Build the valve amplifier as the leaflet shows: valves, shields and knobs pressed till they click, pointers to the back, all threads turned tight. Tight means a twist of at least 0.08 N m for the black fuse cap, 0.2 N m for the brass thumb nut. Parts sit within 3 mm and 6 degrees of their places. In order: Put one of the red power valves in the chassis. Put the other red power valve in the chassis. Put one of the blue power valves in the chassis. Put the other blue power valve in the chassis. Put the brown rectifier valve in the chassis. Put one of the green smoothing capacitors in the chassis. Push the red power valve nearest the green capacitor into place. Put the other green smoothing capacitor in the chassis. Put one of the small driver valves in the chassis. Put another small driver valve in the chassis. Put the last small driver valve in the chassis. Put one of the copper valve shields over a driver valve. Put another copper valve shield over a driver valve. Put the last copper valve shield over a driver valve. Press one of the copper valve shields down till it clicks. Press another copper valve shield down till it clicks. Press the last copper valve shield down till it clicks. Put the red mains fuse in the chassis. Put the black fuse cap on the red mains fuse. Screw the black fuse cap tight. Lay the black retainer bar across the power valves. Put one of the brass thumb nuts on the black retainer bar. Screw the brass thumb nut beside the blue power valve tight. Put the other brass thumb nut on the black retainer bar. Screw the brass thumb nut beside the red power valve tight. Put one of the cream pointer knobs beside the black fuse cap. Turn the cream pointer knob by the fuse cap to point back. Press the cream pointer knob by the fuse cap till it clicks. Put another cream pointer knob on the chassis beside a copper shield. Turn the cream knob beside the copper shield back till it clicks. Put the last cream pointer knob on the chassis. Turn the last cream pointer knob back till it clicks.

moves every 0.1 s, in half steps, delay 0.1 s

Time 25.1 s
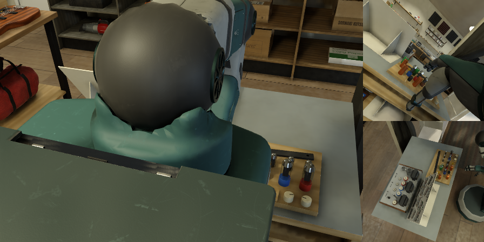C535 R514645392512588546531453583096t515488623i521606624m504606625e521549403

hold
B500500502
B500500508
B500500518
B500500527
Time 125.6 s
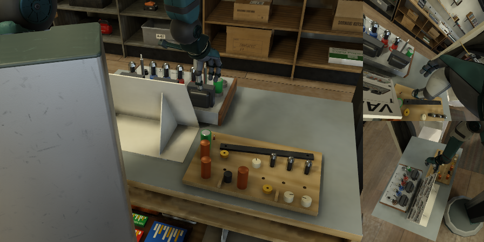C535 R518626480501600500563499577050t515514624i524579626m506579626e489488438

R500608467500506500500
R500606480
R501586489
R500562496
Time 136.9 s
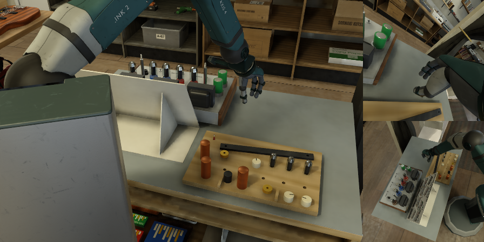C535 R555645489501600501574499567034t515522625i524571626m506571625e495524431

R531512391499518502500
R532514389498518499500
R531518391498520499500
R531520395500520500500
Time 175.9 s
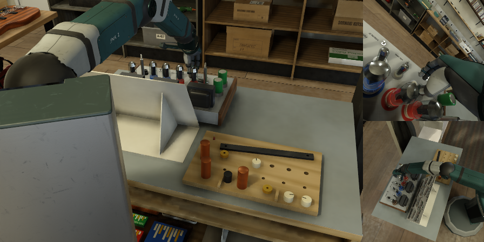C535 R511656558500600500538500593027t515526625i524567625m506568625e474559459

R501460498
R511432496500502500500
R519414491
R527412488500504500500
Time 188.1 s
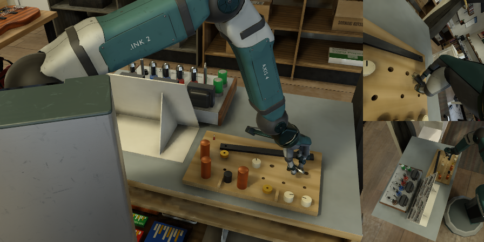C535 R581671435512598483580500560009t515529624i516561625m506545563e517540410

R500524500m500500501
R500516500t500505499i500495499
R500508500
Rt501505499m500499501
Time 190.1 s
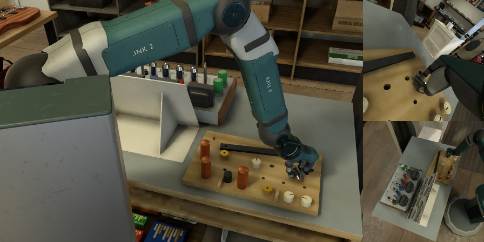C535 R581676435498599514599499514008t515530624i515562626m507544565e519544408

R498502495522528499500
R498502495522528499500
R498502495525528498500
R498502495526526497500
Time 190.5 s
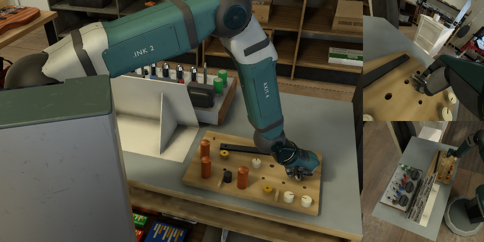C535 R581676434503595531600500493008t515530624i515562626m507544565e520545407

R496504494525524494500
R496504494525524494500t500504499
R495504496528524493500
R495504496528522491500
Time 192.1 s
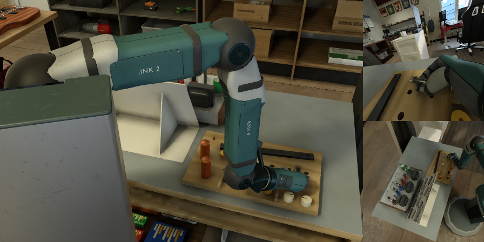C535 R581676434541557571587500450008t515530625i516561626m507544566e523561406

R500476500498500499500t501504499i501495498
R498474504490494498500m500500502
R495476506480488495500
R493480510472484494500t500505499i500496499
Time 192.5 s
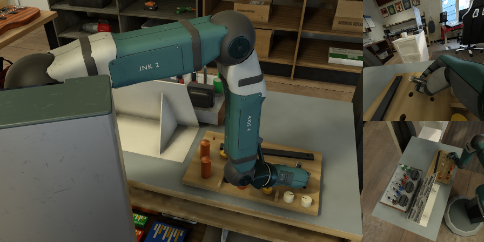C535 R581673434541559570587498451008t515529625i516561626m507544567e523557406

R492482512470480493500
R492482512468480492500
R492486512468480494500
R492486512468480494500
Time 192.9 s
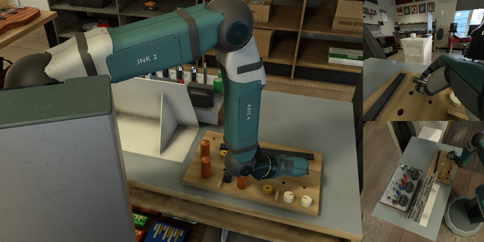C535 R579669435535571560592484465008t515530625i515561626m507544568e521551407

R491486514470478493500
R491488514470478493500
R491488514468478492500
R491488514468478492500
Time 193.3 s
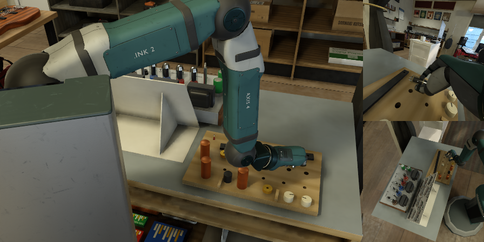C535 R577667437531582548595473485008t515530625i515561626m507544568e520546408

R492488512471478491500
R492488512471478491500
R490490513468476492500
R490490513468476492500
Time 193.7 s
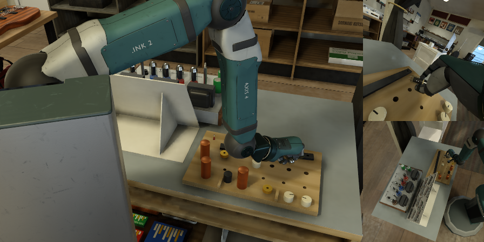C535 R575665439530590533594466508008t515530625i515561626m507544568e518542410

R490490513471476491500
R490492513471476491500
R491490514471476491500
R491492514471476491500
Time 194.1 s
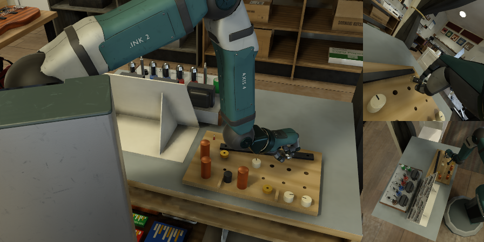C535 R573663441532593517588464532008t515530625i515561626m507544568e516538412

R490492513471476491500
R489492510472476489500
R489492510472476489500
R490494513472474489500
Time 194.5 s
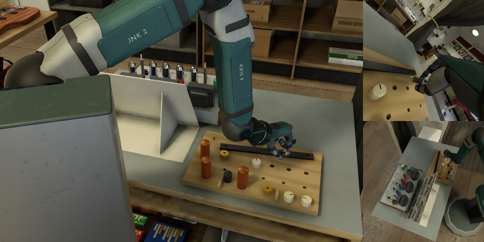C535 R572661443537593503577467554008t515530625i515561626m507544568e514535414

R490494513472474489500
R490496511472476489500
R489496510472474489500
R488498512472474489500
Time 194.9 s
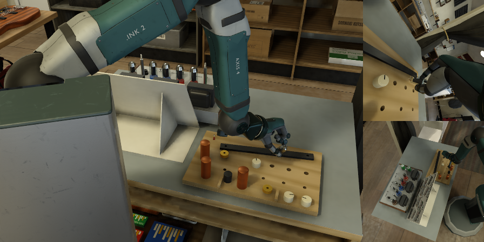C535 R570660445545589491563475573008t515530625i515561626m507544568e512533416

R488500512472474489500
R489502510474474490500
R489502510474476490500
R489508508475476488500
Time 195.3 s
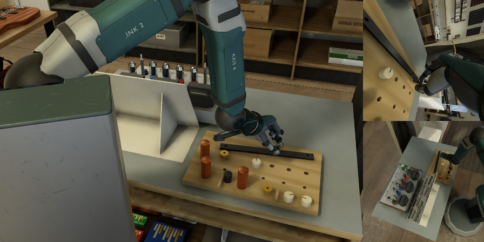C535 R568659446555582483546488588008t515530625i515561626m507544568e510532418

R492516507476478489500
R495528506485486493500
R496532503495494497500
R497522501
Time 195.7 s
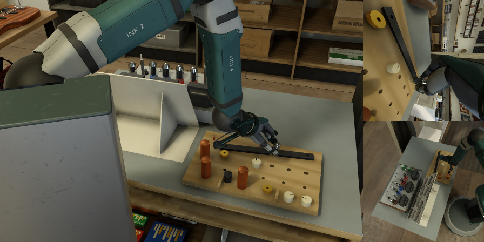C535 R566663448563575479532500595008t515530625i515561626m507544568e510535421

R500510500
R500504500
hold
hold
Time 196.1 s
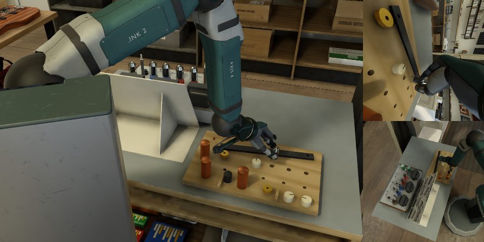C535 R566666448564574479531500595008t515530625i515561626m507544568e511538421

hold
R497502501498496495500
R497506501496492489500
R497512501495490482500
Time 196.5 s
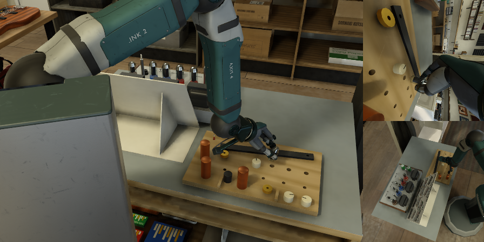C535 R566666448566572480529500596008t515530625i515561626m507544568e511538421

R498514499496490480500
R498516499496494485500
R500514500
R500510500
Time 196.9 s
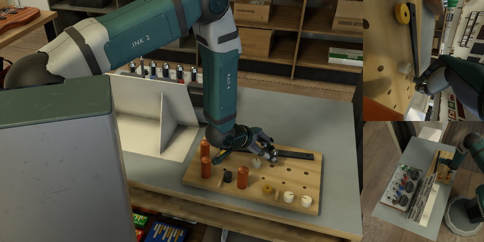C535 R566669448575564482524500597008t515530625i515561626m507544568e512544423

R500504500500500500500t502504499
hold
hold
hold
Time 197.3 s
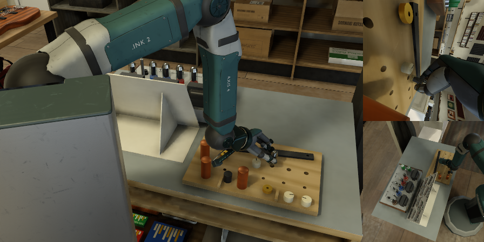C535 R566670448575564482524500597008t516530624i515561626m507544568e513546423

R498506499
R498510499t499504499
R500510500
R500506500
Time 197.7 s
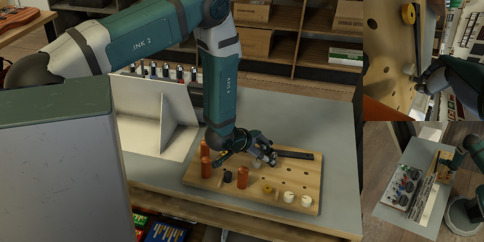C535 R566671448575564482524500597008t516530624i515561626m507544568e513547423

hold
hold
R499504502
R500506500
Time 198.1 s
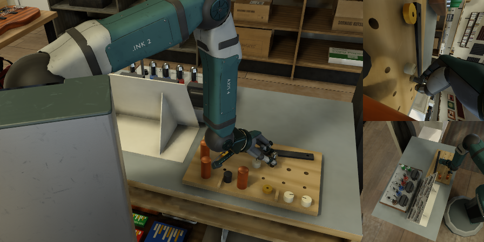C535 R566672448575564482524500597008t515530624i515561626m507544568e513547423

R500506500t502505499i501494499
hold
R497504501t502506499i501494498m500500499
hold
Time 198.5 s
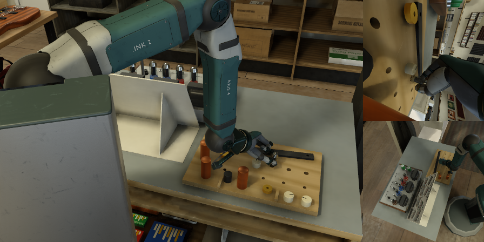C535 R566672448575564482524500597008t514530624i515561626m507544568e513548423

hold
hold
R500500500498500499500t503508498i501494498
R498496499499498497500t504512497i502490497m500500499
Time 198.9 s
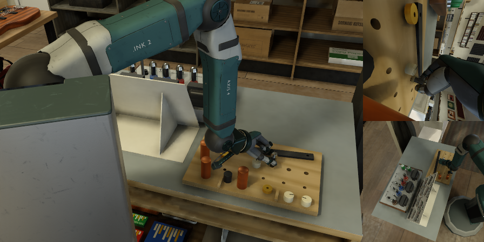C535 R566672448575564482524500597008t514530624i516560625m507544567e513548423

R498496499499496493500t503513497i502489497m500501498
R498498499498496490500m500500497
R498500499499496493500t501510497i501490497m500501497
R500498500500498496500t500506498i500493498
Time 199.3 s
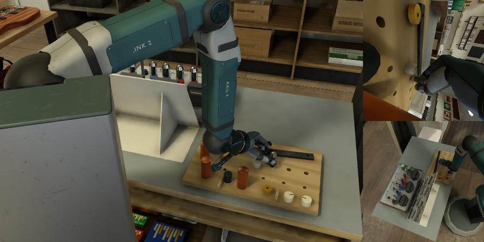C535 R566671448578560483521500598007t516531624i516561626m507544564e513549424

Rt500504498i500494498m500500501
hold
Rt501506499m500499502
Ri501495499
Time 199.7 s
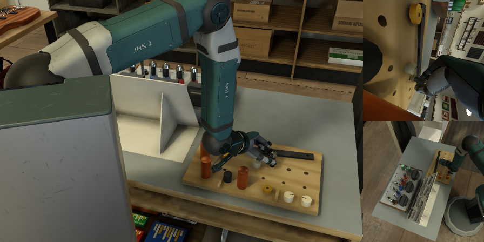C535 R566671448579559483521500598008t516530624i515560625m507545564e513549424

hold
hold
R501500498498500499500
R504498497499500497500
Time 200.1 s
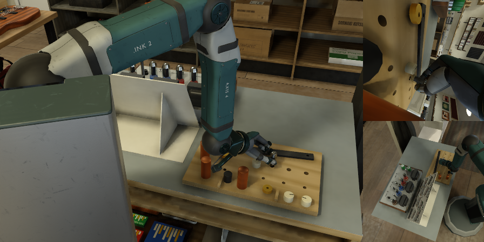C535 R566671448579559483521500598007t516530624i516561626m507544565e513549424

hold
R503500499
hold
hold
hold
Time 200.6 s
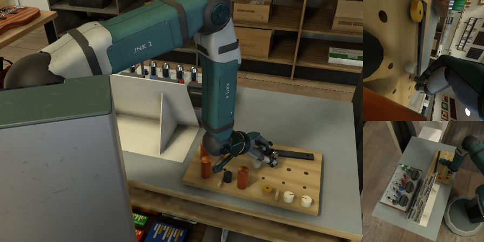C535 R567671448580558483521500598007t516530624i516561626m507544565e513550423

R500502500
R500506500t500505499i501493498m500500501
R500506500
R500506500
hold
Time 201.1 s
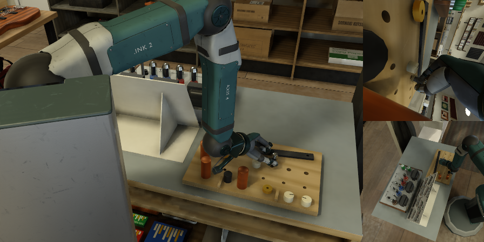C535 R567672448580558483521500598008t516530624i516561626m507544566e514550423

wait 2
R500502500
R500506500
R500506500
R500504500
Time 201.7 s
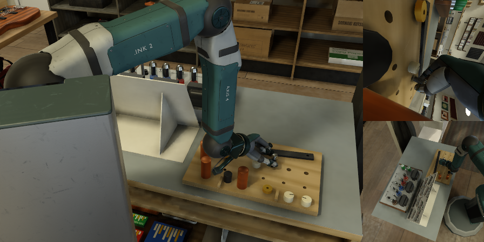C535 R567673448580558483521500598008t516530624i516561626m507544566e514552424

R500504500t501507498i501493498
Rt501508498i501492498m500500499
Rt501509498i501490497m500501498
Rt502510498i502489497
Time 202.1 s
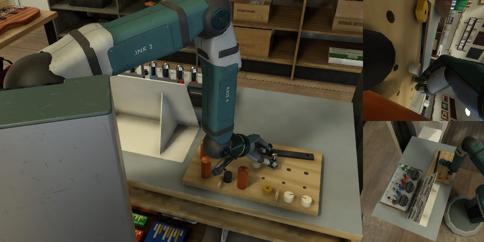C535 R567673448580557483521500598007t515531624i516561626m507544566e514552424

Rt502511497i502487496m500501498
hold
R500500500t501508498i501491497
Rt501503499i501497499m500500501
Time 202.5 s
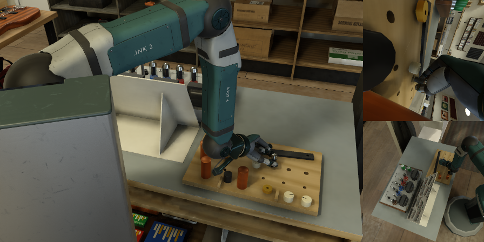C535 R567673448580557483521500598007t515531624i515560626m507545563e514552424

Rt500499500i500501500
Rt500497500i500503500
Rt500495500i500505500
Rt500489500i500512500m500498504
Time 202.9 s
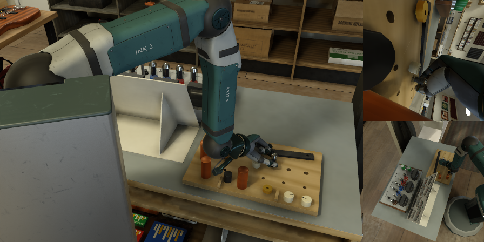C535 R567673448580558483521500598011t515528624i516563626m507545564e514552424

Rt500493500i499509500m500500504
Rm499499507
Ri500501500m499500506
Rm500499505
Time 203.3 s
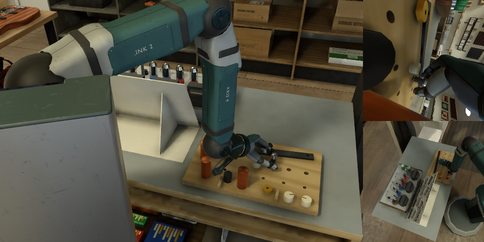C535 R567673448580558483521500598023t515521624i515573626m506544570e514552424

Ri500499500m500500502
Rt501501500m500500501
Rm500500501
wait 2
R500482500
R500462500
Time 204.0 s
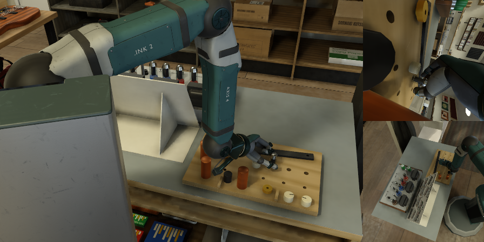C535 R567673448580558483521500598022t515521624i515572626m506543574e514552424

R500448500
R500446500502502501500
R500454500507506510500
R503464499513512519500
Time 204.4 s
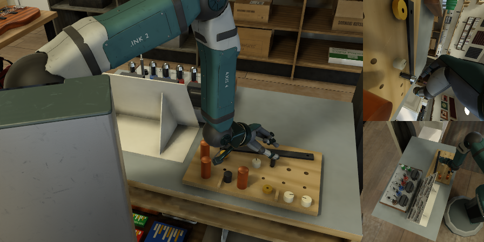C535 R567662448579559483522499598022t515521624i515572626m506543574e512542423

R503472499518518524500
R503478499519520526500
R503480499519522526500
R504480500519522526500
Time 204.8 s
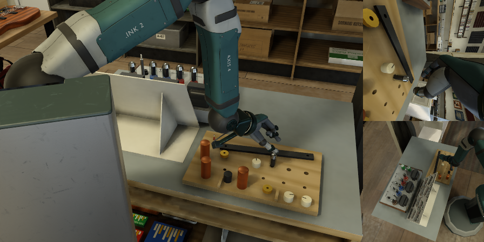C535 R567657448565574482535492593022t515521624i515572626m506543574e509533420

R504482500519522526500
R503482499519524526500
R503484499519524526500
R503484499517526525500
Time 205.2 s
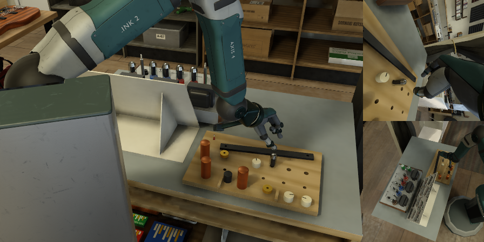C535 R567654448546587484552488584022t515521624i515572626m506543574e507526417

R504486497517526525500
R504486500517526525500
R504488500515526525500
R503488499516528523500
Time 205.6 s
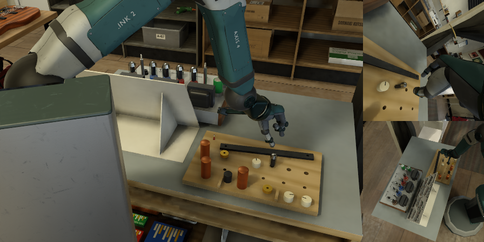C535 R567652448526596489570489571022t515521624i515572626m506543574e506522415

R504492497516528523500
R504496497514528522500
R504504497514528522500
R504514497511526518500
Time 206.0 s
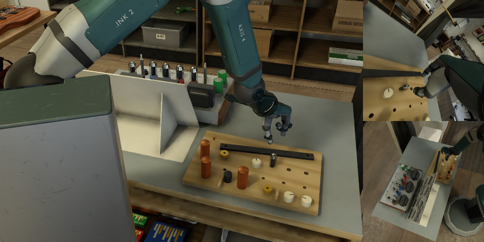C535 R566650448508600496584495554022t515521624i515572626m506543574e505520413

R501528498508516512500
R500534500
R500524500
R500512500500500500500
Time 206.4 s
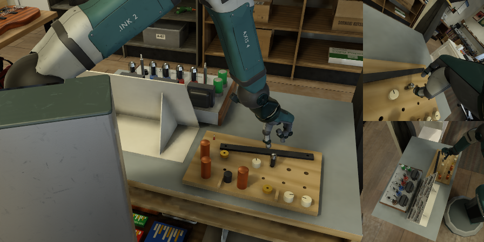C535 R566656447500600500589500545022t515521624i515572626m506543574e508524414

hold
hold
R500500500
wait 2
Rt500499500i500502500m500500501
Rt500492501i501510501m499501511
Rt500480501i503521501m498512532
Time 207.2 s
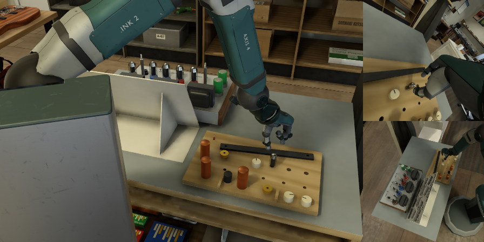C535 R567657447500600500589500545022t515521624i515573626m506543574e508525414

Rt500472499i507526499m499541546
Rt500475498i504520498m500554538
Ri505513498m502548517
Rm502527502
